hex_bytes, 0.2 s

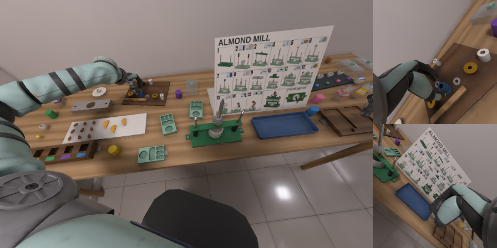R 386 238 166, 0 100 -2, -11 2 99, 0, tips 18 37 68, 14 41 104, 5 37 62. L -267 414 490, 1 100 4, -15 4 -99, 34, tips 13 -16 105, 20 -63 105, 5 -63 105. Base. Head 17 46. Camera 470, -5 84 55, 100 6 0

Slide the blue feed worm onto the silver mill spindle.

800800800800800800FFF800800800800800800800800800802800886800800800AFC8007E680080081A80080081A800800800800800800
